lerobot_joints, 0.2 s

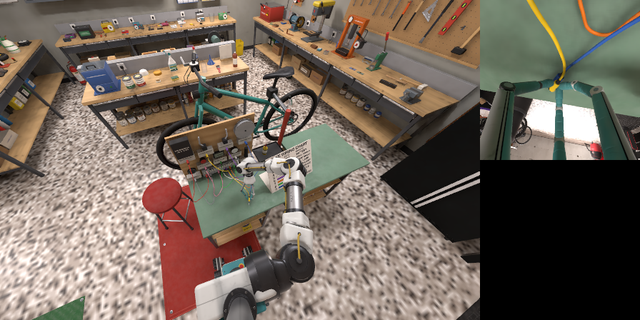R joints 89 33 -128 82 120 -72 144, 451 -240 30, -47 7 -88, -30 -95 8, 6, tips 0 -20 198, 3 1 199, -5 1 200. Torso joints 489. Base. Camera 13 -30 1169, 57 -17 -81, -30 -95 -1
{"j1.pos": 89.0, "j2.pos": 33.0, "j3.pos": -127.6, "j4.pos": 81.8, "j5.pos": 120.4, "j6.pos": -71.5, "j7.pos": 144.0, "grip.pos": 3, "thumb_x.pos": 0.0, "thumb_y.pos": -19.9, "thumb_z.pos": 198.2, "index_x.pos": 3.1, "index_y.pos": 0.7, "index_z.pos": 199.4, "middle_x.pos": -4.6, "middle_y.pos": 0.6, "middle_z.pos": 199.7, "t1.pos": 489.4, "forward.pos": 0.0, "left.pos": 0.0, "turn_left.pos": 0.0}

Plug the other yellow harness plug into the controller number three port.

{"j1.pos": 88.4, "j2.pos": 33.5, "j3.pos": -126.6, "j4.pos": 81.7, "j5.pos": 119.7, "j6.pos": -72.0, "j7.pos": 144.2, "grip.pos": 5, "thumb_x.pos": 0.0, "thumb_y.pos": -16.0, "thumb_z.pos": 197.3, "index_x.pos": -6.9, "index_y.pos": -3.8, "index_z.pos": 194.9, "middle_x.pos": 5.4, "middle_y.pos": -3.4, "middle_z.pos": 195.2, "t1.pos": 488.2, "forward.pos": 0.0, "left.pos": 0.0, "turn_left.pos": 0.0}
